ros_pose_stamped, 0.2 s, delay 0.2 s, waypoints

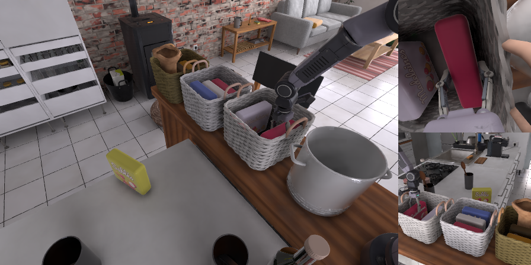R 298 -365 1137, -14 -12 -98, -66 75 0, 48. Camera 479 195 1624, 14 -71 -69, -98 -18 -1
pose: {position: {x: 0.2979, y: -0.3648, z: 1.1369}, orientation: {x: 0.350, y: -0.932, z: 0.033, w: 0.089}}
gripper: {position: 0.0482}

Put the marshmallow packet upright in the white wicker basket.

pose: {position: {x: 0.2980, y: -0.3647, z: 1.1299}, orientation: {x: 0.350, y: -0.932, z: 0.033, w: 0.089}}
gripper: {position: 0.0372}
